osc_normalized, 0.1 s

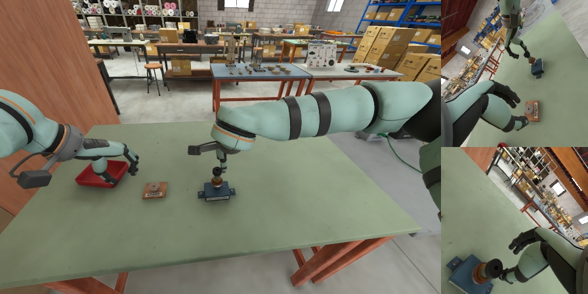R 530 -67 111, 0 0 -100, 100 -7 0, 38, tips 9 11 105, 20 61 105, 5 61 105. L 475 173 144, 0 0 -100, -64 77 -1, 27, tips 13 -20 105, 20 -60 105, 5 -59 105. Base. Camera 196 -12 443, 76 -11 -64, -13 -99 3

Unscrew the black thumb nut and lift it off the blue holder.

[0.006, 0.045, 0.001, 0.000, 0.000, 0.000, 0.23, 0.002, 0.009, -0.001, 0.000, 0.000, 0.000, 0.000, 0.000, 0.000, 0.002, -0.002, -0.001, 0.000, 0.000, 0.000, 0.32, 0.000, 0.000, 0.000, 0.000, 0.000, 0.000, 0.000, 0.000, 0.000, 0.000, 0.000, 0.000]
